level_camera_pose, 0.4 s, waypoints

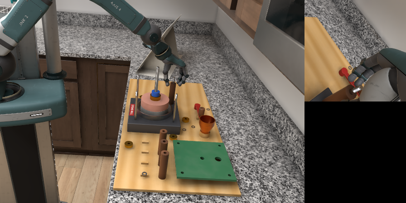R 124 493 1055, 2 100 0, 95 -2 31, 34, tips 15 22 124, 24 71 125, 6 72 126. Base. Camera 1556, 4 49 87, 100 -8 0
R531623514502600500595498531034t500500500i500500500m500500500 B500500500

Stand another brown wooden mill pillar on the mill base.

R530603508502600500596498528034i500501500m500501500
